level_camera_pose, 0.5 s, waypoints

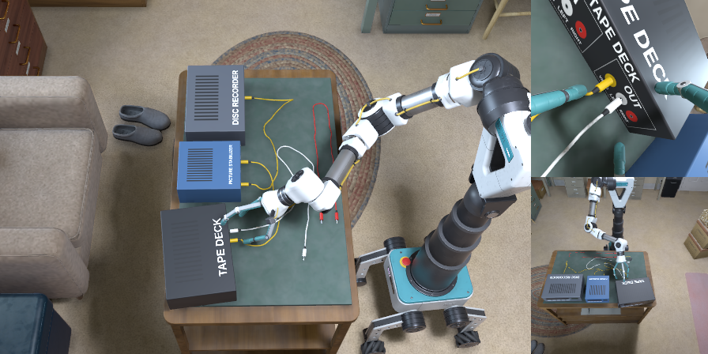R -48 1709 816, -68 73 -11, -50 -34 80, 97, tips 0 -53 200, 50 27 199, -46 27 199. Base. Camera 1785, 2 86 50, 100 -2 0
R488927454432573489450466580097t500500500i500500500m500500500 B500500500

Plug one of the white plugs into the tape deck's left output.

R491928455445583491445472579078t500516500i502503500m513492500
